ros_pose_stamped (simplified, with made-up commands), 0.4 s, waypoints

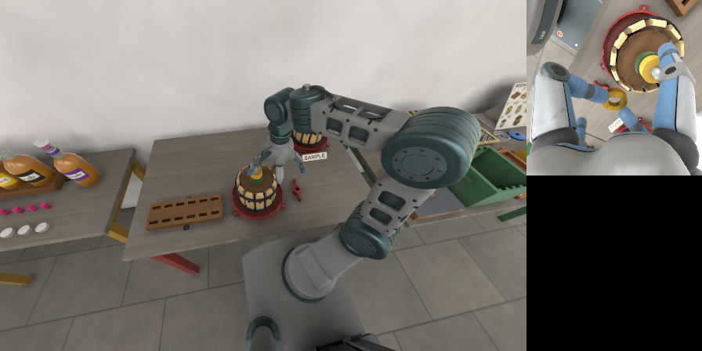R 382 19 250, 0 -1 -100, 99 -17 0, 28, tips 0 -23 127, 98 0 156, 0 24 127, -97 0 156. Base. Head -12 54. Camera 12 148 759, 58 -12 -81, -21 -98 0
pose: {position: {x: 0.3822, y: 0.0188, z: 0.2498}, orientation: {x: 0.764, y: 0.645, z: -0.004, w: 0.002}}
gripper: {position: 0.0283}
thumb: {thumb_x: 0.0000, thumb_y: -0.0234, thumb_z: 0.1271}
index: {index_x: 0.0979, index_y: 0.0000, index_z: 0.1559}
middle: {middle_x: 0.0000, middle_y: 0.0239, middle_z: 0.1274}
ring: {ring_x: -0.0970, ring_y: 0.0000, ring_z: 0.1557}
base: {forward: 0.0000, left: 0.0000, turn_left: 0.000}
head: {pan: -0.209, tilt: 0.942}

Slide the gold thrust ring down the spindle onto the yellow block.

pose: {position: {x: 0.4174, y: 0.0822, z: 0.2562}, orientation: {x: 0.763, y: 0.646, z: -0.001, w: 0.000}}
gripper: {position: 0.0137}
thumb: {thumb_x: 0.0000, thumb_y: -0.0201, thumb_z: 0.1248}
index: {index_x: 0.0975, index_y: 0.0000, index_z: 0.1560}
middle: {middle_x: 0.0000, middle_y: 0.0191, middle_z: 0.1237}
ring: {ring_x: -0.0971, ring_y: 0.0000, ring_z: 0.1556}
